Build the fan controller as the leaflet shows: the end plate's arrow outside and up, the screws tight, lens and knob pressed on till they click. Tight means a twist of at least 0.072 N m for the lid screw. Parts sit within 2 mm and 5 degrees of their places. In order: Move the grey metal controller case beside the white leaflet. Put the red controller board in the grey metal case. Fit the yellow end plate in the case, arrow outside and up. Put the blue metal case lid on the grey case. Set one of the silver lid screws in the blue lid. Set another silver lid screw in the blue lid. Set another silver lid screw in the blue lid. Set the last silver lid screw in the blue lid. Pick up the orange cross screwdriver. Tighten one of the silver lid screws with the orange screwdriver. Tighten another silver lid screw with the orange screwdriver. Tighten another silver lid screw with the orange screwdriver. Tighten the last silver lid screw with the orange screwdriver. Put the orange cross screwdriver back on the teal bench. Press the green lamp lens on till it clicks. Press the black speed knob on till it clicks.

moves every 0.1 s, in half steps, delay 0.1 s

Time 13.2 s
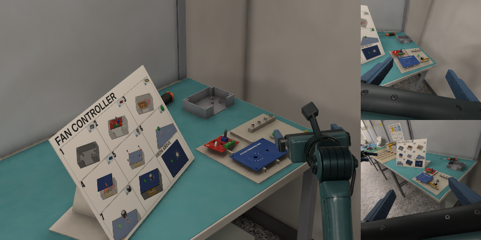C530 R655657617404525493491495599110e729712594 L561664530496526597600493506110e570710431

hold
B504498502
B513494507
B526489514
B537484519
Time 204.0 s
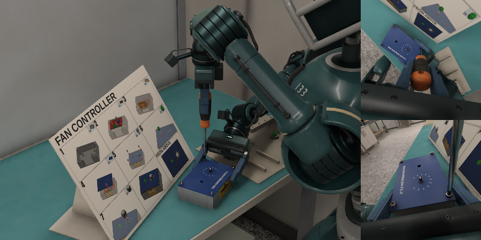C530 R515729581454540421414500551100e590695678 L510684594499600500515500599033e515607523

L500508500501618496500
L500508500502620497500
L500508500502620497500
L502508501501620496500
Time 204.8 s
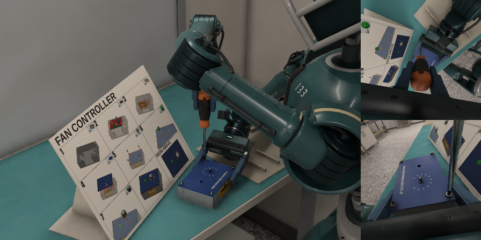C530 R515729581453540421414500551100e590695678 L510684594499600499594501465033e503621520

L502506501501622496500e481534498
L502506501501624496500
L502506501501624496500
L502506501501624496500e486532499
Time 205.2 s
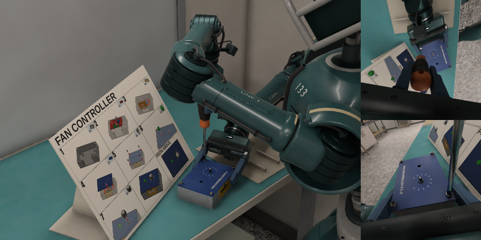C530 R515729581453540422414500551100e590695678 L510684593499600499532500405033e499628520

L500506500501624496500
L502506501501624496500
L502506501501624496500
L502506501501618496500e492524501
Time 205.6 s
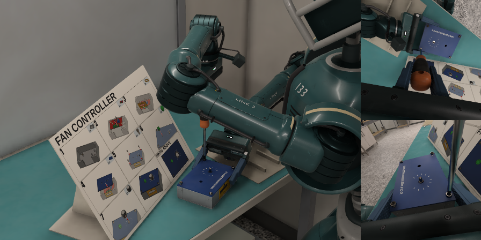C530 R514729581452540422415500552100e591695678 L510684593499600500447499415033e497634521

L500506500500578497500
hold
L500506503501512498500
hold
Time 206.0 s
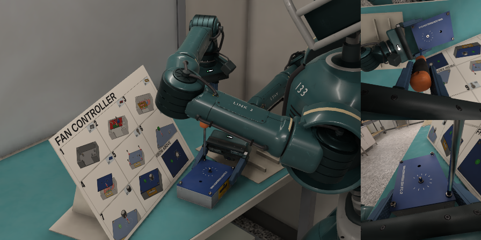C530 R514729581452540422415500553100e591695678 L510684593500600499412499453033e496636521

hold
L500506503501498498500
L500504503501490498500
L500498503503492500500
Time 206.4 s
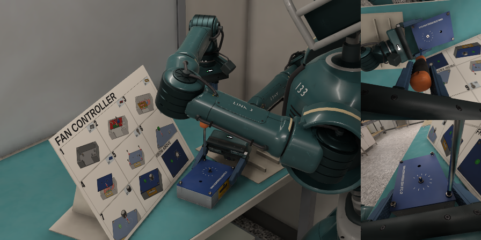C530 R514729581452540422415500552100e591695678 L510684593500600499412499452033e496636521

L502492501503488500500
L500486500503450500500
L499484502502410501500
L497486500499390502500e512468497
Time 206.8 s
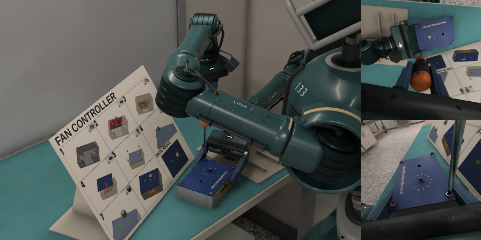C530 R514729581453540422414500551100e591695678 L510683594500600500424500435033e496635521

L500488500500386500500e512466497
L504488498500388500500e512468494
L508490493499388502500
L516494490499386502500
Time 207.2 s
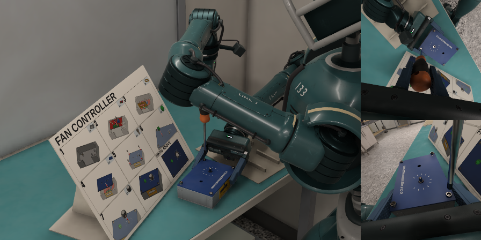C530 R514729581453540422414500551100e591695678 L511680594501600500499500400033e499628520

L524498486499386502500
L527500486499386502500e520460488
L527500486499386502500e524456489
L527498483499386502500e526456487
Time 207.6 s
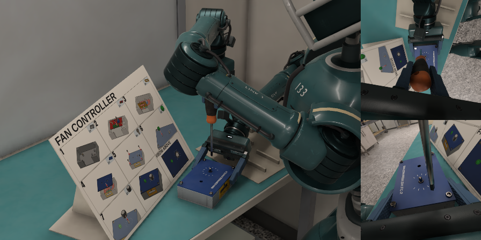C530 R514729581453540421414500551100e590695678 L515679591500600500576500435033e502620518

L527500483500386503500e529456490
L527500486500386503500e533456491
L527500486500388500500e536454493
L525498484500388500500e542454495
